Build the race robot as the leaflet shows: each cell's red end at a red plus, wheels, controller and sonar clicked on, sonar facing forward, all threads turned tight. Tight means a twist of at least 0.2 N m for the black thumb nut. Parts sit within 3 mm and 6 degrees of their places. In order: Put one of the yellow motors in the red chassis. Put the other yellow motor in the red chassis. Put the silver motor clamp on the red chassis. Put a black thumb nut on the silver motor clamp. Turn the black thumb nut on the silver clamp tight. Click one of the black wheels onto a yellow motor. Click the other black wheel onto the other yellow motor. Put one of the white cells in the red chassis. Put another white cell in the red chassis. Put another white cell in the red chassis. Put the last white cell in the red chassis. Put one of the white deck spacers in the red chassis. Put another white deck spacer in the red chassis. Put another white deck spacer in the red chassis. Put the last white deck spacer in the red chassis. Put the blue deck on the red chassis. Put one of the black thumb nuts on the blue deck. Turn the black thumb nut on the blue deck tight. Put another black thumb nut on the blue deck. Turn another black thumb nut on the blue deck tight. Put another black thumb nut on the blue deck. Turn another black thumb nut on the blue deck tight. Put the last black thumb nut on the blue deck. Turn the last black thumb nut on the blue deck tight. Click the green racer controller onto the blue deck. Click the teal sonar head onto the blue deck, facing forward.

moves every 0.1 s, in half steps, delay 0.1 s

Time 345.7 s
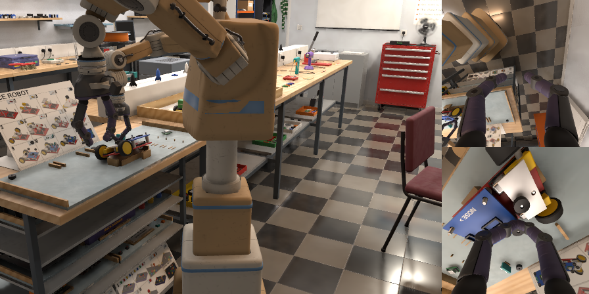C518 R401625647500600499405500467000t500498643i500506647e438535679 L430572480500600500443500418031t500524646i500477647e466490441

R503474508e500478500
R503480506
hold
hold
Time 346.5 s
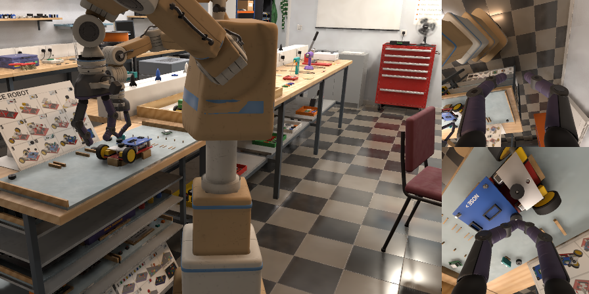C518 R400621648500600500407500462000t500498643i500506647e438530680 L430572480500600500443500418031t500524646i500477647e466490441

R503492499500406500500t500477502i500519500
R503494499500394500500t500477503i500523502e495484493
R503492499500392500500i500521503
R501492498500394500500t500494501i500510501
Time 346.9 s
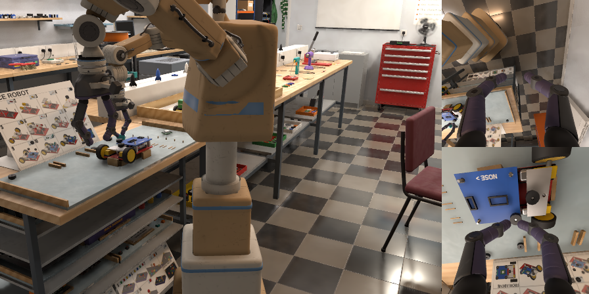C518 R401620648500600500448500414021t500479644i500517646e437527679 L430572480500600500443500418031t500524646i500477647e466490441

R503492499500394500500
R503492499500392500500i500499500
R503492499502392501500t500501500i500499500
R503492499502394501500
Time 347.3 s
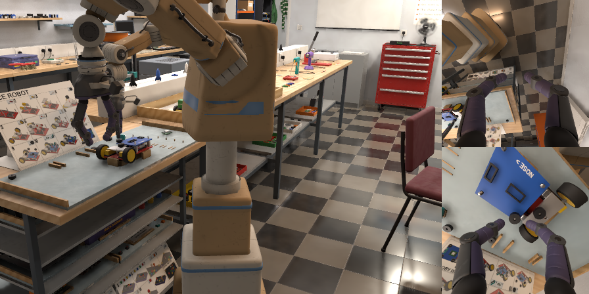C518 R400619648500600500521500402037t500473645i500526647e437525679 L430572480500600500443500418031t500524646i500477647e466490441

R502492501500392500500
R502492501500394500500
R503492499500392500500t500501501i500499500e494484490
R503492499502392501500e493478487
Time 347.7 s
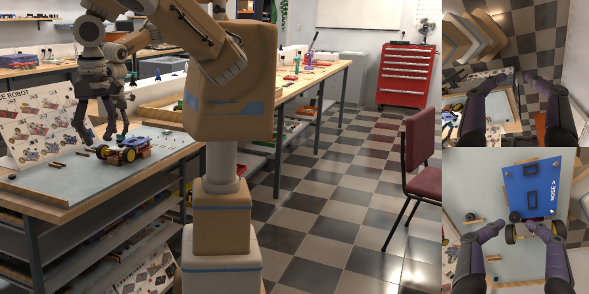C518 R400618648500600500582500443035t500474645i500526647e437523679 L430572480500600500443500418031t500524646i500477647e466490441

R503492499502394501500e494488490
R503492499500392500500
R503492499500392500500e497502496
R502494501500394500500e497502496
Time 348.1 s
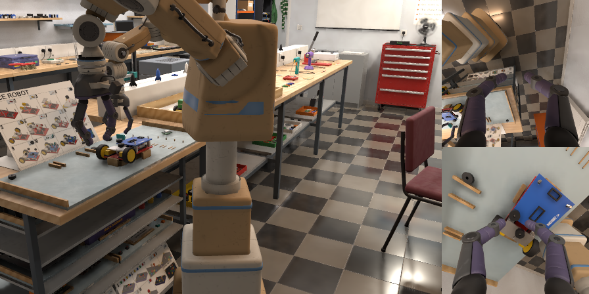C518 R400617648500600500599500517034t500475646i500525647e437519678 L430572480500600500443500418031t500524646i500477647e466490441

R504494500500392500500
R503492499500392500500e497500496
R503492499500392500500e497500496
R502492501500394500500
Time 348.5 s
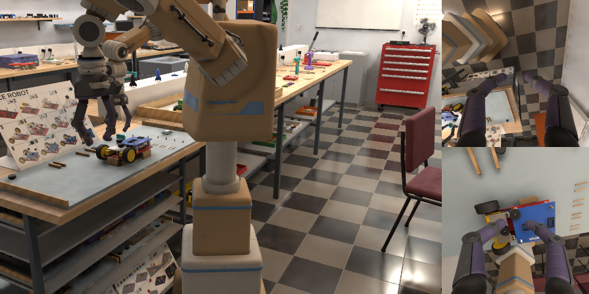C518 R401616648500600500560500580034t500475646i500525647e437519678 L430572480500600500443500418031t500524646i500477647e466490441

R502492501500398500500
R503492499500416500500e498504499
R503496499500438500500
R502498501500466500500
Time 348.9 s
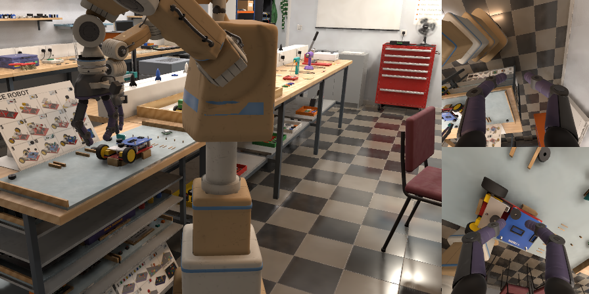C518 R400615648500600500496500600034t500475646i500525647e437518678 L430572480500600500443500418031t500524646i500477647e466490441

R502496501
hold
hold
hold
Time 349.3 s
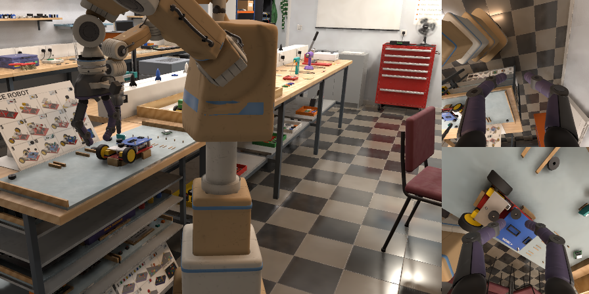C518 R400615648500600500481500598034t500475646i500525647e437519678 L430572480500600500443500418031t500524646i500477647e466490441

hold
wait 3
R502514501
R499530502
R499534502
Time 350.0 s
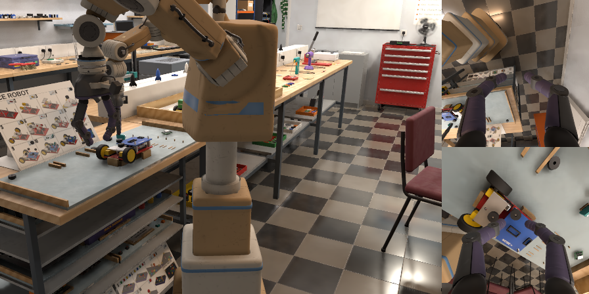C518 R400617648500600500481500598034t500475646i500525647e437519678 L430572480500600500443500418031t500524646i500477647e466490441

R500526500
R503520499
R503518499
R504518500
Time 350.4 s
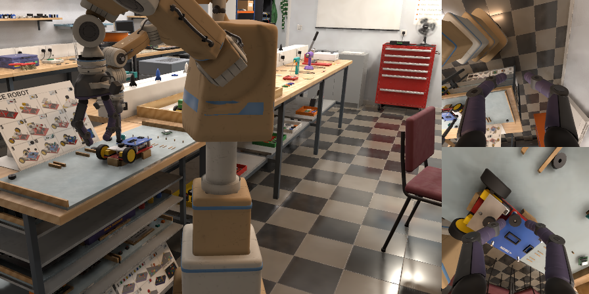C518 R400623648500600500481500598034t500475646i500525647e435523677 L430572480500600500443500418031t500524646i500477647e466490441

R503514499
R503508499
hold
R502498501
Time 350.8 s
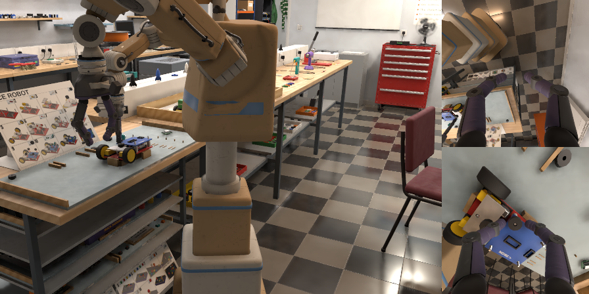C518 R400626648500600500481500598034t500475646i500525647e435525676 L430572480500600500443500418031t500524646i500477647e466490441

hold
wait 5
R503496499500490500500
R501496498500480500500
R502498496500476500500
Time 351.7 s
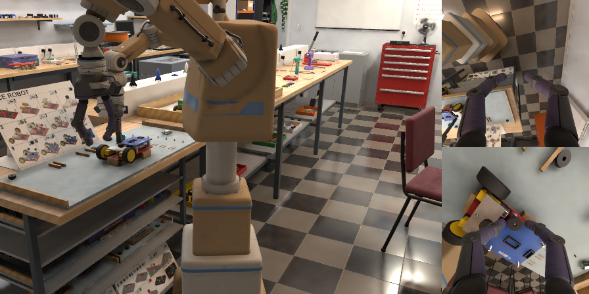C518 R400626649500600500479500598034t500475646i500525647e435525676 L430572480500600500443500418031t500524646i500477647e466490441

R503498499500478500500
R503498499
hold
hold
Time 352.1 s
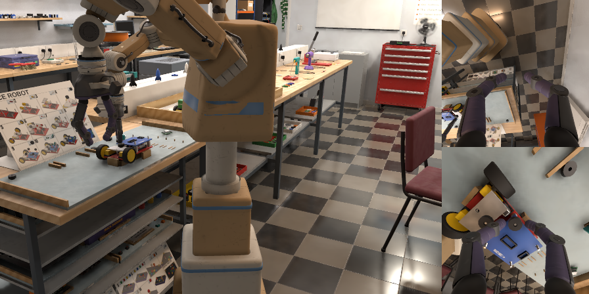C518 R400626648500600500465500594034t500475646i500525647e435525676 L430572480500600500443500418031t500524646i500477647e466490441

hold
Rt500506500i500494500
hold
Rt500506500i500494500
Rt500506500i500494500
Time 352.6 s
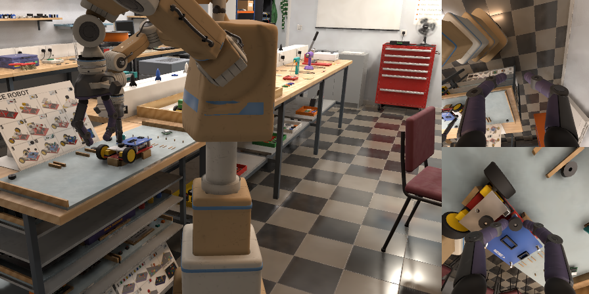C518 R400626648500600500465500594024t500480646i500520647e435525676 L430572480500600500443500418031t500524646i500477647e466490441

Rt500506500i500494500
Rt500507497i500490496
Rt500520490i500471485
Rt500531481i500456470
Rt500535479i500453467
Rt500535479
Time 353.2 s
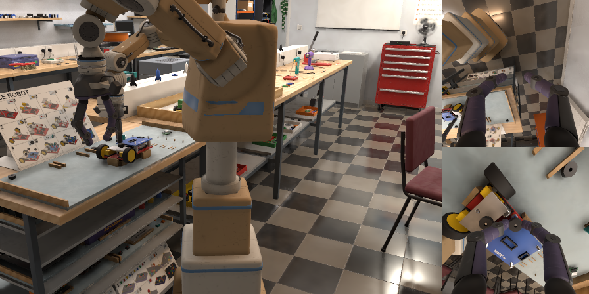C518 R400626648500600500466500594018t500483646i500517646e435525676 L430572480500600500443500418031t500524646i500477647e466490441

hold
R504498502502498501500
hold
hold
hold
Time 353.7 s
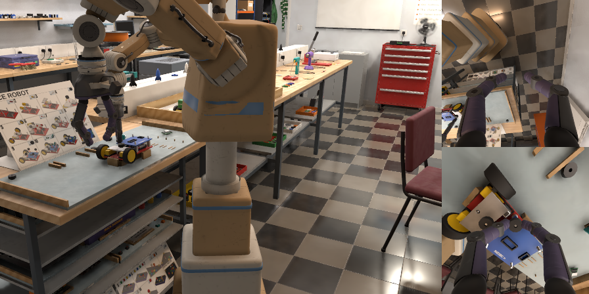C518 R400626648500600500465500594017t500483646i500517646e435525676 L430572480500600500443500418031t500524646i500477647e466490441

hold
R504498502500506500500
R504498502500520500500
R504496502502530501500
R504496500502534501500
R503496499500528500500
